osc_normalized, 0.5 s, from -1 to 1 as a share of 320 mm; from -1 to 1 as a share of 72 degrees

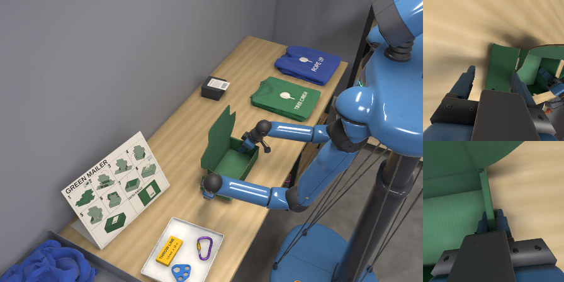R 552 -115 806, 46 -7 -88, 1 -100 9, 17. L 546 231 870, 29 -47 -83, 1 -87 50, 74. Base. Camera 36 1213 2230, 33 -64 -70, -88 -47 1

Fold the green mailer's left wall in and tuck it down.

[0.000, 0.000, 0.000, 0.000, 0.000, 0.000, 0.74, 0.006, -0.068, -0.018, -0.139, -0.053, 0.041, -0.57, 0.000, 0.000, 0.000]
